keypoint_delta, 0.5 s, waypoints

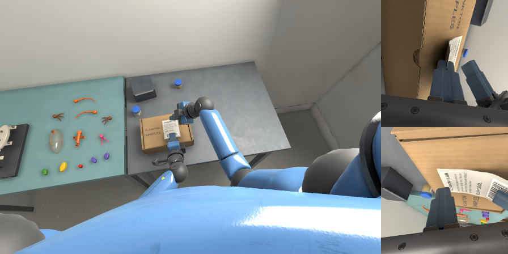R -83 780 430, -61 77 18, 12 32 -94, 0. L -84 801 346, -17 47 87, -9 -88 46, 0. Base. Camera 892, 0 90 44, 100 0 0

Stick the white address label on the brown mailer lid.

R487502498500500499500500499 L500501500500503497500495501 B500500500
